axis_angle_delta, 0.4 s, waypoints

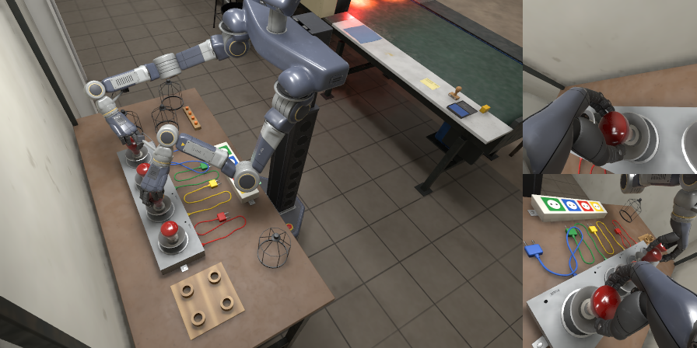R 576 -144 151, 0 0 -100, -44 90 0, 54, tips 15 13 124, 24 81 126, 6 81 125, -10 41 66, -21 39 60. L 575 146 150, 0 0 -100, -81 -59 0, 53, tips 15 -12 124, 24 -81 126, 6 -80 126, -10 -40 66, -21 -39 60. Base. Camera 610 877 1117, -34 -52 -78, -88 48 6

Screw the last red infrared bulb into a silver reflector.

right position: 0.0 0.0 0.0; rotation: -0.02 0.00 -1.00 27.6; gripper: 3.7; thumb: 0.1 1.3 -0.2; index: -0.1 -0.7 -0.1; middle: -0.1 -0.7 -0.2; ring: 0.0 0.0 -0.3; little: 0.0 0.0 -0.3
left position: 0.0 0.1 0.0; rotation: -0.01 0.01 -1.00 27.5; gripper: 3.6; thumb: 0.1 -1.8 -0.2; index: -0.1 0.8 -0.1; middle: 0.0 0.8 -0.2; ring: 0.0 0.0 -0.3; little: 0.0 0.0 -0.3
base: 0.0 0.0 0.0
